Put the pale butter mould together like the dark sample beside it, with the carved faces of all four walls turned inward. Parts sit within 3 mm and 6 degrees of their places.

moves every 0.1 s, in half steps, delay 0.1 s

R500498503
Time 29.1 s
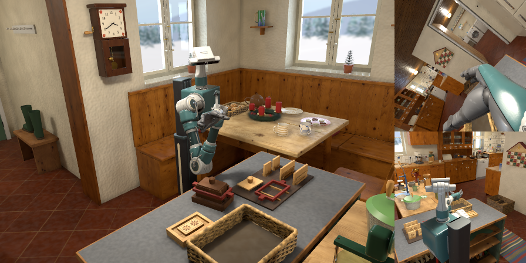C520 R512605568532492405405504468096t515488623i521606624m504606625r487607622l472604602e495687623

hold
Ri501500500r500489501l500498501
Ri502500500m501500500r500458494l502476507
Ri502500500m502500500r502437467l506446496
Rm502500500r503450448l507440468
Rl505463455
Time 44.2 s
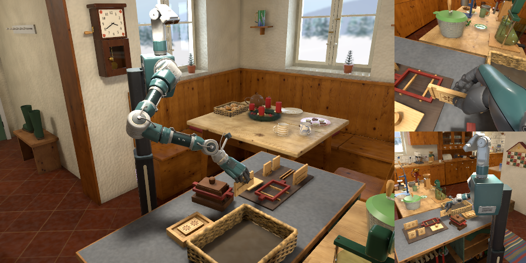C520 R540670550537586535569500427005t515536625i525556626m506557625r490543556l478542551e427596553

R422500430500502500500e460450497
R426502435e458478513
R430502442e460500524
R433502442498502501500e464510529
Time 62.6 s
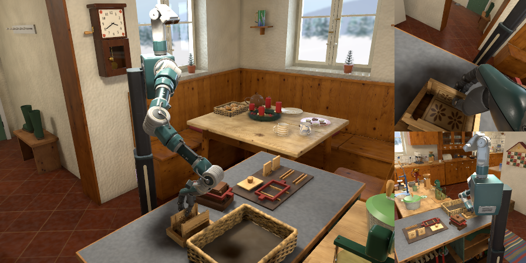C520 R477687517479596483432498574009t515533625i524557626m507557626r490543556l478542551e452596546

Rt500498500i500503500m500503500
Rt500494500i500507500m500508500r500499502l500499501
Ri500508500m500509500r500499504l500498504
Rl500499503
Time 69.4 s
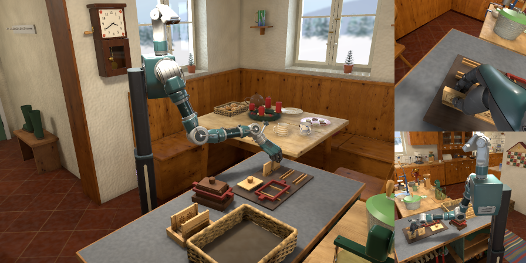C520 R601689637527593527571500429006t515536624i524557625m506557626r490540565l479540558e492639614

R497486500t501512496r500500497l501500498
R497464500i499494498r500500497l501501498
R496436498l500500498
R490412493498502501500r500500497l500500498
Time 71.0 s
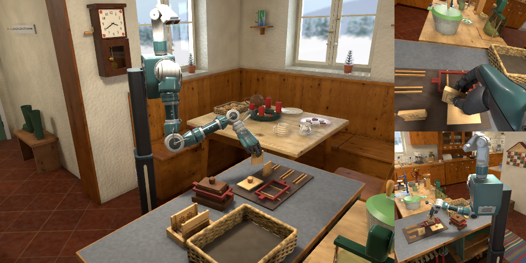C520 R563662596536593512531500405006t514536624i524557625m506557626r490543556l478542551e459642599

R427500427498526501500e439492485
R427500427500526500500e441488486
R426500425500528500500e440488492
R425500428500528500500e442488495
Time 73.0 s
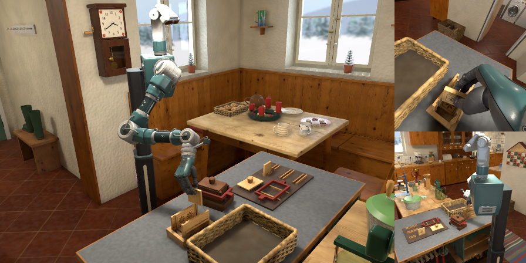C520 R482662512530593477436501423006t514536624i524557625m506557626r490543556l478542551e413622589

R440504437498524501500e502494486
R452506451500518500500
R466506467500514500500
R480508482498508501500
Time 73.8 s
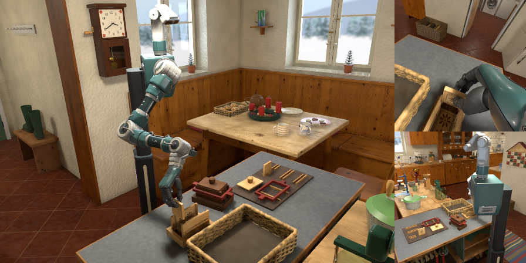C520 R472665501526592473427501432006t514536624i524557625m506557626r490543556l478542551e414622587

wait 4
R504500505
R505500504
hold
hold
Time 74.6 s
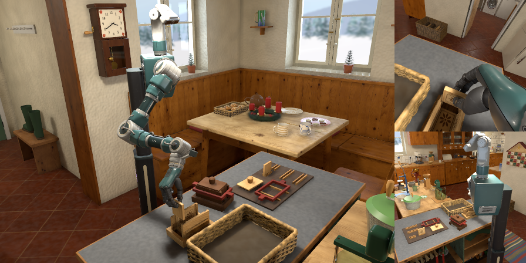C520 R472665501526592473427501432006t514536624i524557625m506557626r490543556l478542551e414622587

hold
R502500503
R501504502498502501500
R501508502
R503508500498502501500
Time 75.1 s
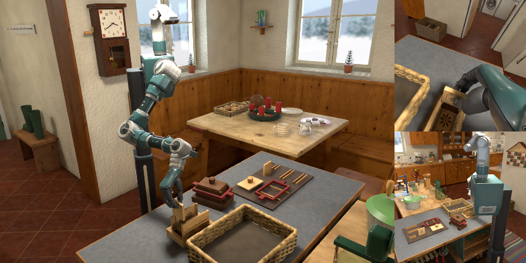C520 R472666501526592472426500433006t514536624i524557625m506557626r490543556l478542551e415623587

R503508500498502501500
R501508502
R501508502500502500500
R501510504
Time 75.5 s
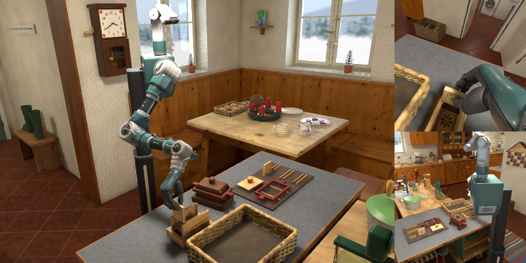C520 R472668501525592471425499434006t514536624i524557625m506557626r490543556l478542551e416624588

R502510503
R502508503
R502506503
hold
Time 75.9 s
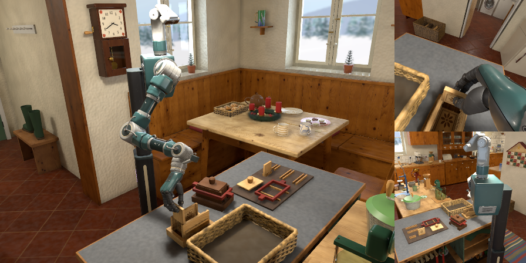C520 R472670501525592471425500434006t514536624i524557625m506557626r490543556l478542551e417624588

hold
hold
R500518503e502500496
R500538503e507504500
R501546502e512510503
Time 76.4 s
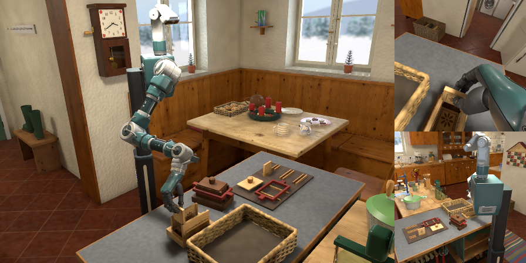C520 R472673501525592471425500434006t514536624i524557625m506557626r490543556l478542551e417625588

R502546503e515512504
R501540504e512510503
R501532504e511508502
R502524503
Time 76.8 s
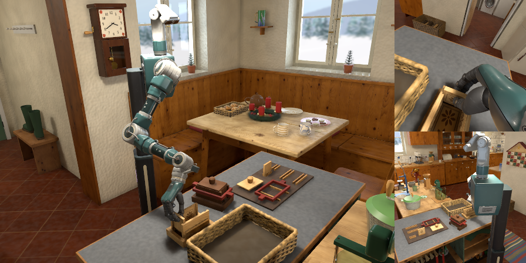C520 R472683501525592471425500434006t514536624i524557625m506557626r490543556l478542551e419627590

R501518502
hold
R500502503
hold
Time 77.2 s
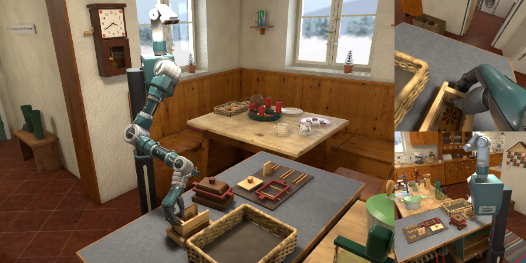C520 R472686501525592471425500434006t514536624i524557625m506557625r490543556l478542551e420627590

hold
Rt500508497i499495498m500496498
R500500503t500503499i500498499m500499499
Rt500499500i500501500m500501500
R500498503t500499500i500502500m500501500
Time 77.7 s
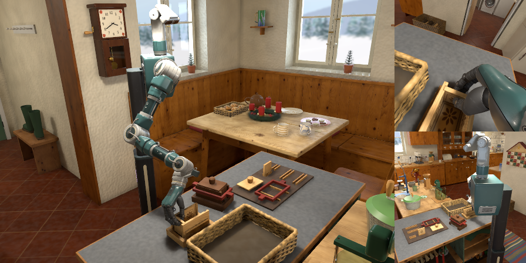C520 R472686501525592471425500434007t515535624i524557625m506558625r490543556l478542551e420627590

Rt500498500i500502500m500502500
Rt500498500i500503500m500503500
Rt500495500i500506500m500506500r500499501l500499501
Rt500494500i500507500m500507500r500499502
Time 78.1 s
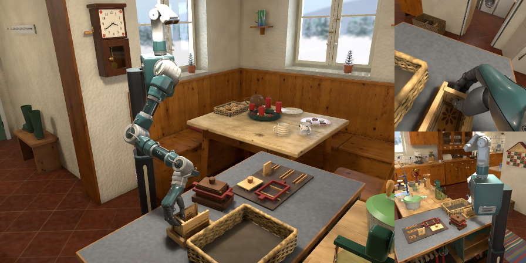C520 R472686501525592471425500434014t514532625i524561625m506561625r490543556l478542551e420627590

Rr500498506l501498505
Rr500499504l500499503
Rt501499500r500499507l501498504
R501480502r500499505l500499504
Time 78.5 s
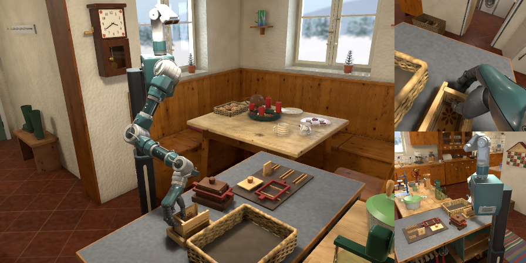C520 R472686501525592471425500434024t514528624i524566625m506566625r490541562l478539555e420627590

R501454502r500499503
R501442502r500500502l500500502
R502446503l501500501e489484485
R504462502
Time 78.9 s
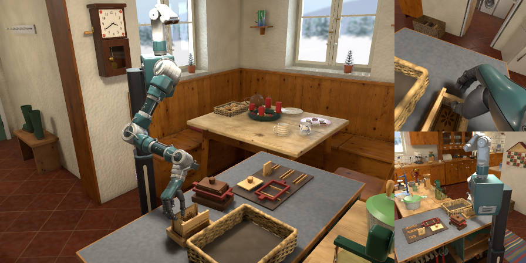C520 R472675501525592471425500434024t515527625i524566625m506566625r490540566l479539559e417625589

R501484502
hold
hold
hold
B496498500
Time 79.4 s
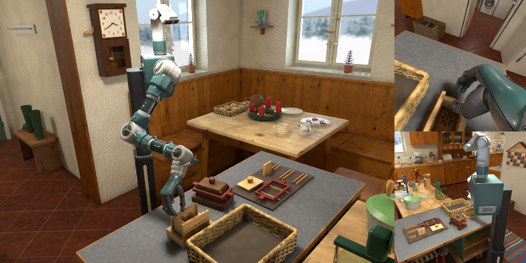C520 R472673501525592471425500434024t515527625i524566625m506566625r490541566l479539559e417624588

B487493500
B474486500
B463479500
B456475500
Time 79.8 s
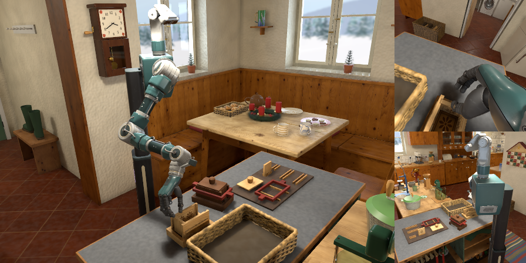C520 R467673496525592471425499434024t515527625i524566625m506566625r490541566l479539559e409624580

B452473500
B453474500
B457476501
B464480501
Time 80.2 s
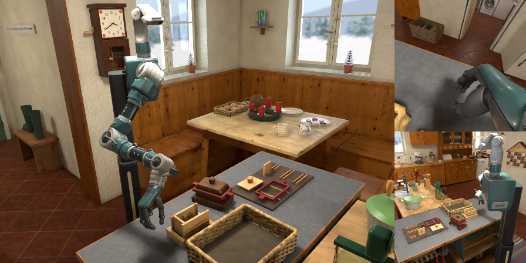C520 R447673477525592471425500434024t515527625i524566625m506566625r490541566l479539559e392624565

B473485500
B485491500
hold
hold
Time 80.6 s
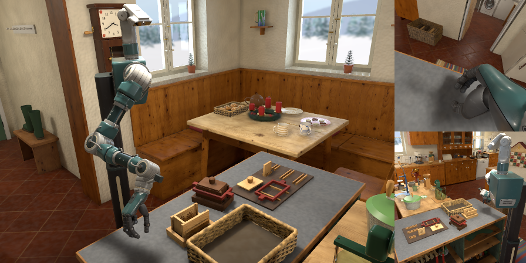C520 R441673471525592471425500434024t515527625i524566625m506566625r490541566l479539559e386624558

hold
hold
R496500498
hold
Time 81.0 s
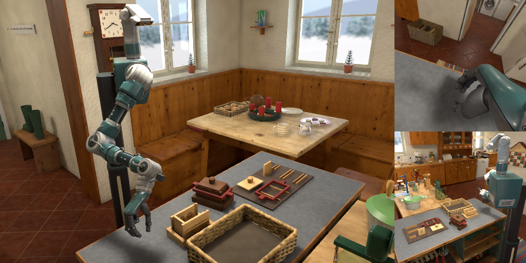C520 R442673472525592471425499434024t515527625i524566625m506566625r490541566l479539559e386624559

hold
hold
hold
hold
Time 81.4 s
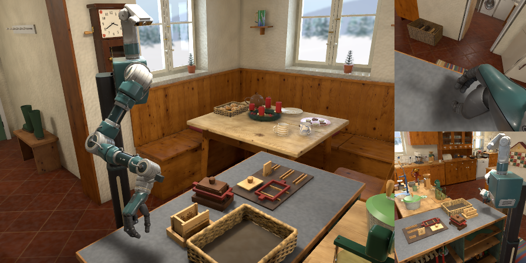C520 R442673471525592471425500434024t515527625i524566625m506566625r490541566l479539559e386624558

R519492523496494495500t500498500i500502500m500502500
R537488545493486490500
R556488563491480487500t500499500m500501500
R564492575488478487500e489510540
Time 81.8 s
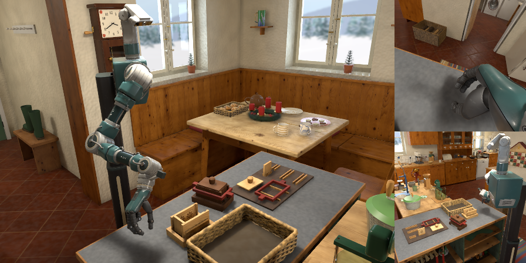C520 R447671477531590470430501429027t515526625i524568625m506568625r490541566l479539559e384626564

R570496580488476487500e489506535
R572496579486476488500e483492510
R571496577486476488500e480476480
R571498577487476489500e485470459
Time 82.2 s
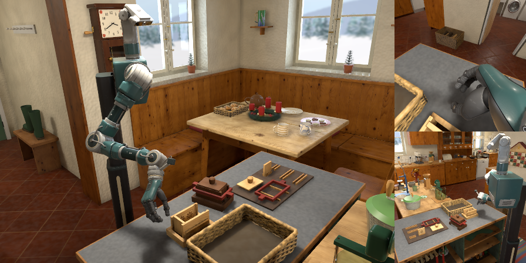C520 R465670496546583468445499416027t515526625i524568625m506568625r490541566l479539559e380624567

R571500577489476491500e499476451
R570500580488478494500e512490459
R570500580489478495500e523508481
R572500579489478495500e532522499
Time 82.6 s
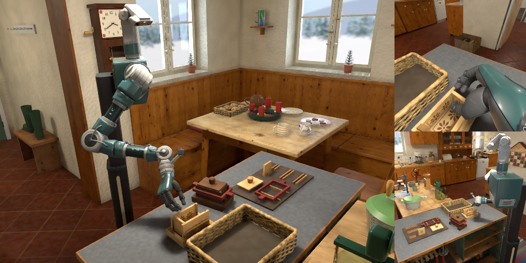C520 R478670511555578469458494410027t515526625i524568625m506568625r490541566l479539559e382622560

R572500579489478498500e536528509
R572500579489478498500e540530508
R572500579490478500500e545532507
R572500579491478501500e547532508
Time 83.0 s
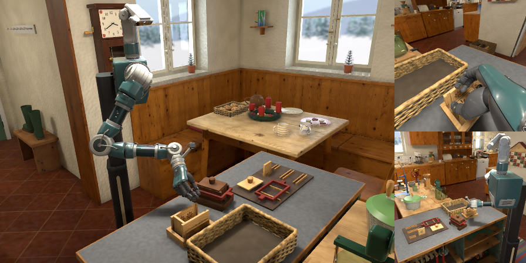C520 R496670530561574473474486404027t515526625i524568625m506568625r490541566l479539559e391629562

R572500579491478501500e553530508
R572500579491478504500e556528509
R572500579492478506500e559526509
R572500579494478505500e560524511
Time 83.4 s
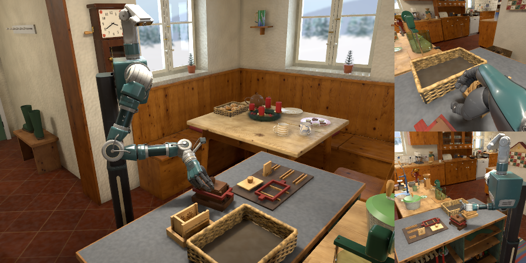C520 R509670544563574477488480403027t515526625i524568625m506568625r490541566l479539559e403636565

R572498579495478506500e561522513
R571498577495478506500e565520515
R571498577496476508500e566518516
R571498577497476510500e569516517
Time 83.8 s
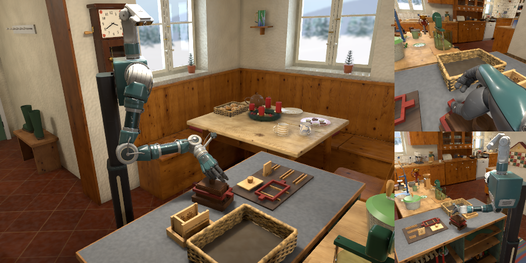C520 R525670561562576483505475403027t515526625i524568625m506568625r490541566l479539559e417640568

R571496577498476511500e570514518
R571496577498476511500e572510521
R571498577499476513500e574506523
R571498577502476513500e574502523
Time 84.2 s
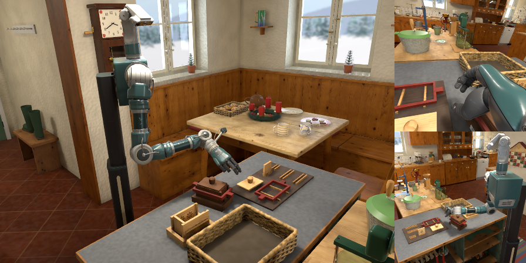C520 R543670580556582494526475407027t515526625i524568625m506568625r490541566l479539559e433643573

R571498577504474512500e575498525
R571498577502474513500e575494525
R570500575505472514500
R570500575506472515500
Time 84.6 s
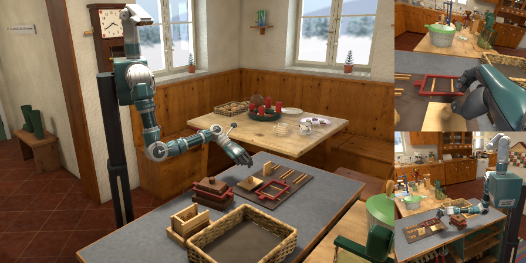C520 R557671595549587504544479412027t515526625i524568625m506568625r490541566l479539559e449642579

R570502575509472516500e582480527
R570504575510472517500e586472519
R565508569511474515500e578468522
R557512558509478513500e566470526
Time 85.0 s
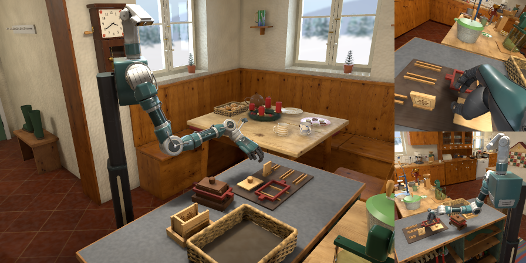C520 R574673613534592520564493424027t515526625i524568625m506568625r490541566l479539559e467636585

R538514542509484509500
R519512526506490505500
R505508511
R501506504501498502500
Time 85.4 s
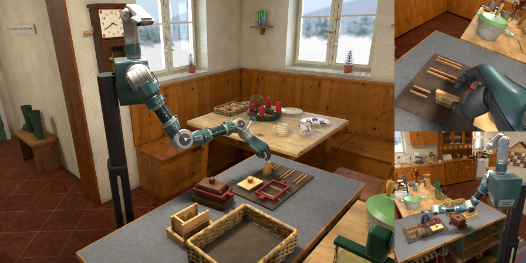C520 R580675619527593526571499429027t515526625i524568625m506568625r490541566l479539559e473633588

hold
R498500501
hold
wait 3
R494498499
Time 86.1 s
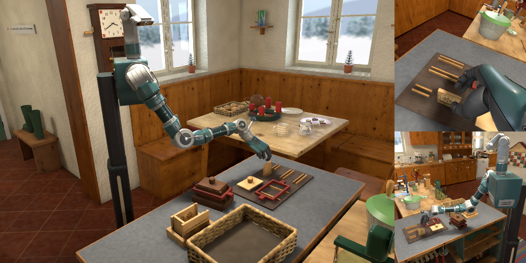C520 R580676619526593527571500430027t515526625i524568625m506568625r490541566l479539559e473633589

hold
hold
hold
R508516501e515490497
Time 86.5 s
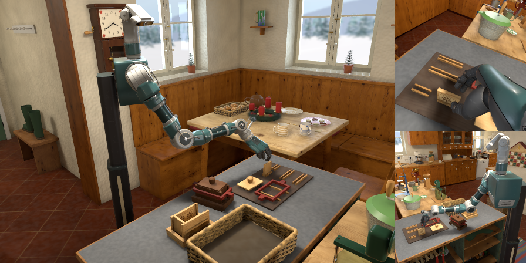C520 R580676619526593526571500430027t515526625i524568625m506568625r490541566l479539559e473633588

R520534500e526482496
R522538499499502498500e528482504
R516534505
R510532510
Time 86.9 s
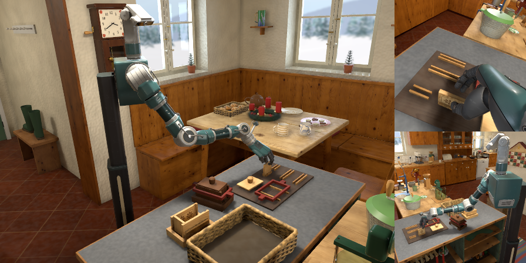C520 R584684619527593526571499429027t515526625i524568625m506568625r490541566l479539559e478630589

R505528511t500504500i500498500m500497500
R502518506t500506500i500496500m500495500
R498506504m500495500
R497500502t500505500i499496500m500495500
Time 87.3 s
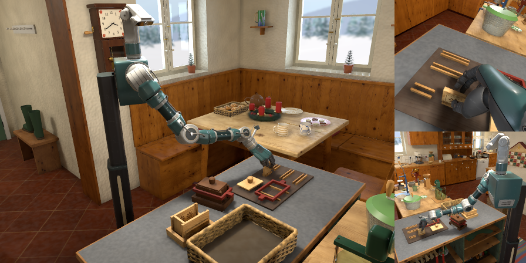C520 R585689621527593526571499429018t515531625i524565625m506564625r490541566l479539559e479629592

R497500502t500505500i499496500m500495500
Rt500505500i500496500m500495500
R498498501t500505500i500496500m500495500
Rt500505500i500496500m500494500
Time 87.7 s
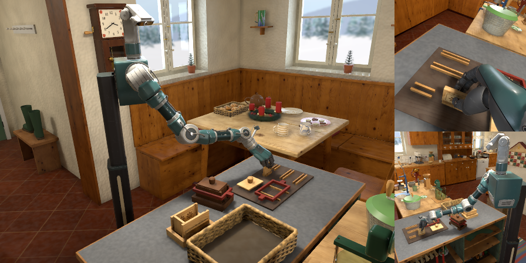C520 R585689621527593526571499429009t515536625i524560625m506558626r490541566l479539559e479629592

Rt500500499i500496500m500500499
Ri500495500
Rt500505499i500499500m500496499
Rt501511498i499499499m500494499r500500499
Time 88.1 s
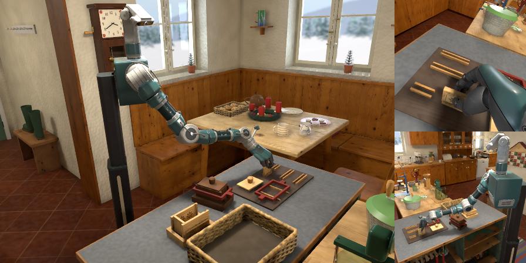C520 R585689620527593526571499429008t515534625i524557626m507558625r490541566l479539559e479629592

Rt501515496i499498498m499493498r500500497l500500498
Rt501515495i499495498m499492497l501500497
R497496502m499492496r500500497
R496476501t501513496r500500497l501501497
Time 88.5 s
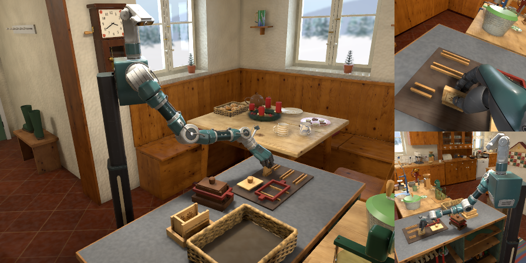C520 R585689621527593526571499429005t515537625i524558625m506557626r490540563l479539557e479629592

R496452498m499491496r500500497
R485432486500494500500
R470420470500486500500r500500497l500500498
R455426449500480500500e467508410
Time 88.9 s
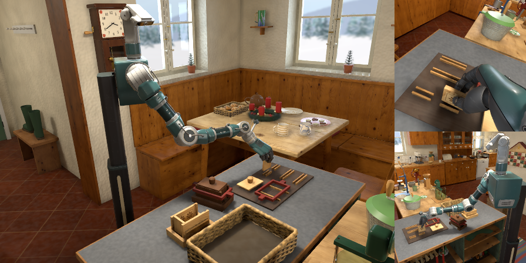C520 R582675618526593527574499433005t515537625i524558625m506556626r491540560l479540554e476631585

R445442434500474500500
R437458427501470502500r499501498l500501499
R433466425503468500500
R432476423502466499500
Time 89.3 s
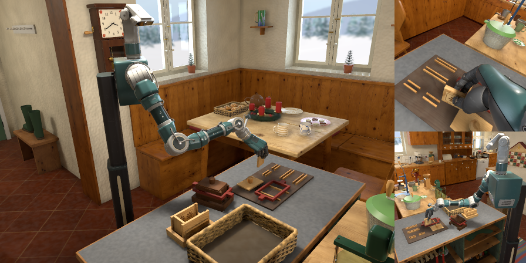C520 R569665603520593532586499449005t515537625i524558625m506556626r490541558l479540552e465631561

R431482422500466500500m500492496r500501499l500501499
R430486420500466500500e442440379
R430488420500466500500
R430490420500466500500r500501499
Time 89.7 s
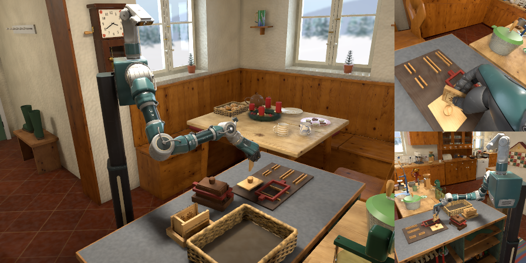C520 R554663586511593535596499473005t515537625i524558625m506556626r490542557l478541551e451619536

R430492420503466500500
R430496420503466500500
R430496420500468500500
R435496424500470500500e489360437
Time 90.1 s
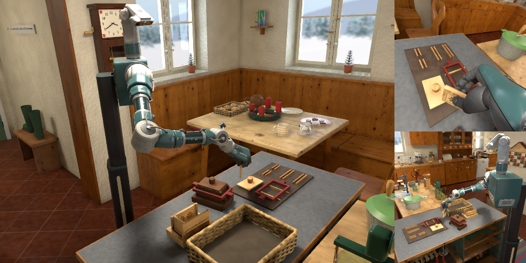C520 R539662569501593538600500498005t515537625i524558625m506556626r490543556l478541551e442595517

R441498432500472500500e482402461
R443498435500472500500e449478488
R436500433500470500500e419540507
R427500430500468500500
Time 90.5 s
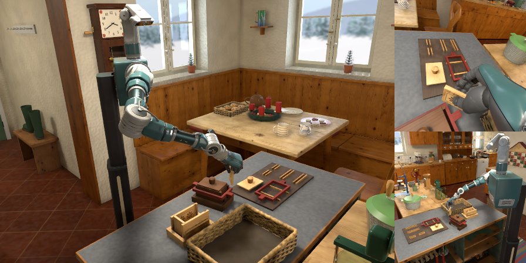C520 R524662552492593537597499522005t515537625i524558625m506556626r490543556l478541551e432586513

R425500428500466500500
R427500427500466500500
R428502429501466502500t499513496
R428506429501464502500
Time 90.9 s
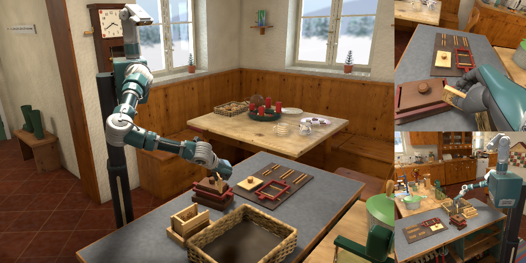C520 R510662538485593534591499542005t515537625i524558625m506556626r490543556l478541551e419593516

R430506427500464500500e491500501
R435506434498468501500
R447508447500474503500
R461508464500482503500
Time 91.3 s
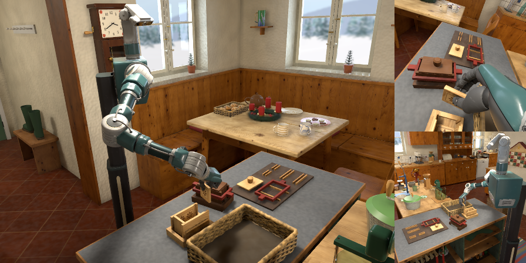C520 R497663523478593530579499562005t515537625i524558625m506556626r490543556l478541551e418593516

R475506479500488503500
R485506489500492503500
R492504496
hold
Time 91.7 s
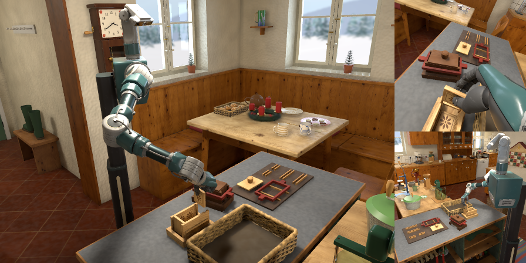C520 R493664519475593529575499567005t515537625i524558625m506556626r490543556l478541551e418593516

hold
R500500503
R500500503
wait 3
Rm500491495
R501500504
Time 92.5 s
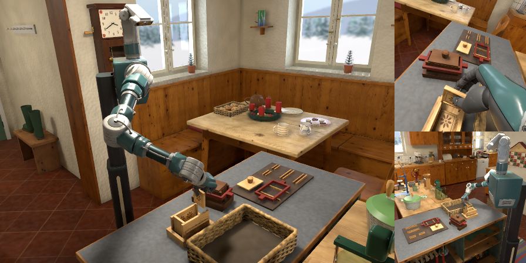C520 R493665519475592529575500567005t515536625i524558625m506556626r490543556l478541551e418593516

hold
hold
hold
R500500503500498500500
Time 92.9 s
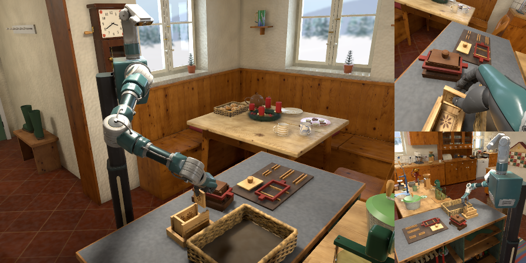C520 R493665519475592529575500567005t515536625i524557625m507556625r490543556l478541551e419593516

R498504504500496500500
R500506503498494501500
R500508503498494501500
R500508503498494501500
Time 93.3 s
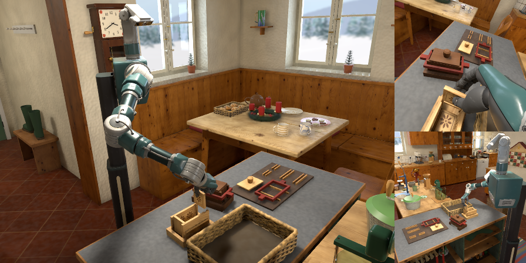C520 R493666519473592527572500569005t515536625i524557625m507556625r490543556l478541551e421593516

R498510504498496501500
R498508504498496501500
R498508504
R500508503500498500500
